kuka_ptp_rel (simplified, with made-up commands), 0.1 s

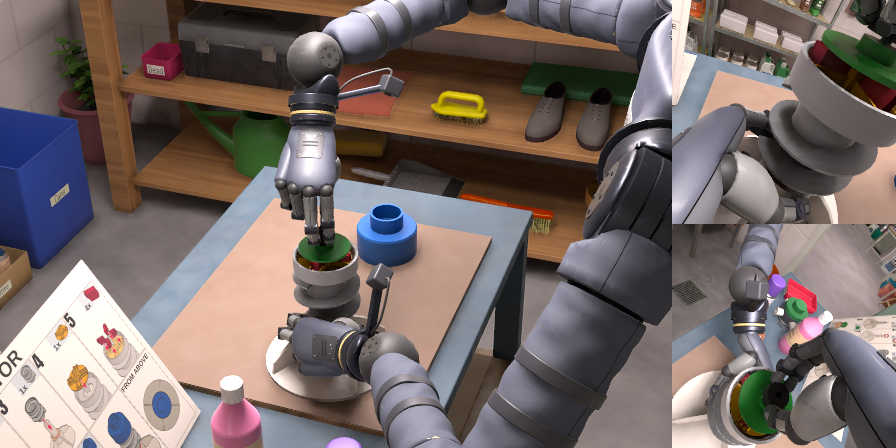R joints 88 26 -94 89 117 -59 -50, 492 11 232, -1 0 -100, -24 97 1, 20, tips 15 27 124, 24 62 125, 6 62 125, -10 43 56, -22 42 51. L joints 23 39 -64 106 -11 -28 125, 490 15 73, 18 -83 -53, -98 -21 0, 59, tips 16 -11 124, 24 -85 125, 7 -85 125, -10 -42 56, -22 -42 51. Torso joints 707. Base. Camera 18 1151 1040, 31 -78 -54, -94 -35 -4

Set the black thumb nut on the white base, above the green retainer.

R: PTP_REL {A1 1.94, A2 1.34, A3 -2.69, A4 3.28, A5 -2.85, A6 5.20, A7 8.63}
R: GRIP(5.4)
L: PTP_REL {A1 0.03, A2 0.01, A3 -0.02, A4 0.06, A5 0.03, A6 -0.07, A7 -0.01}
L: GRIP(44.6)
